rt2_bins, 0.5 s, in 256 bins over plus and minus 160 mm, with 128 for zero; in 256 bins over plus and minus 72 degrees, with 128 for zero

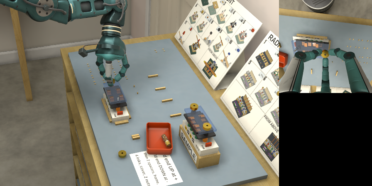R 547 -91 941, 0 0 -100, 77 63 -1, 21, tips 0 -20 153, 16 9 152, -16 9 151. Base. Camera -174 -954 1737, 56 57 -61, 72 -69 2

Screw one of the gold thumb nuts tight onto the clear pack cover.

0 128 129 128 128 128 204 210 128 126 128 129 129 128 127 129 129 128 128 128
